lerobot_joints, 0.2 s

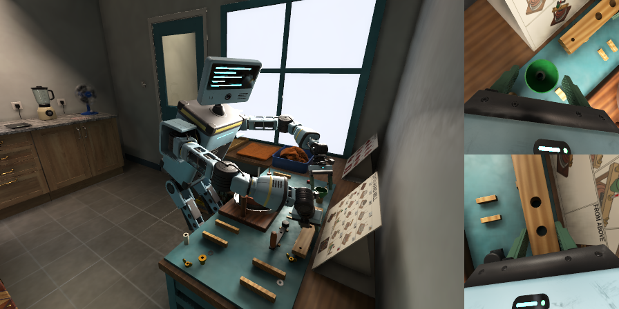R joints 107 19 -91 44 -69 63 -75, 694 -134 38, 11 47 -88, 99 0 12, 51. L joints 123 27 -112 68 -68 47 -21, 684 141 97, 28 -38 -88, -81 -59 0, 86. Torso joints 393. Base. Camera 800 -944 651, -49 79 -35, 85 53 1
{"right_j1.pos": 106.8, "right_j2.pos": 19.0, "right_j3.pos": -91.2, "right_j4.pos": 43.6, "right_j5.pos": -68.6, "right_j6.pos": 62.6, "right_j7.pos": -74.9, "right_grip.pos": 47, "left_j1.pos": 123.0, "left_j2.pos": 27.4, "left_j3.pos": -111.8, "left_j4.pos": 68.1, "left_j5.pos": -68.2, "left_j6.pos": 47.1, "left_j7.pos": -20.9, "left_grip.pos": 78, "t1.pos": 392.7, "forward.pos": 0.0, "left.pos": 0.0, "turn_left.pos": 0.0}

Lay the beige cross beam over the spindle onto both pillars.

{"right_j1.pos": 106.7, "right_j2.pos": 19.0, "right_j3.pos": -91.1, "right_j4.pos": 43.2, "right_j5.pos": -68.6, "right_j6.pos": 62.6, "right_j7.pos": -75.2, "right_grip.pos": 37, "left_j1.pos": 123.0, "left_j2.pos": 27.3, "left_j3.pos": -111.8, "left_j4.pos": 68.0, "left_j5.pos": -68.2, "left_j6.pos": 47.2, "left_j7.pos": -21.0, "left_grip.pos": 78, "t1.pos": 392.7, "forward.pos": 0.0, "left.pos": -0.2, "turn_left.pos": 0.0}
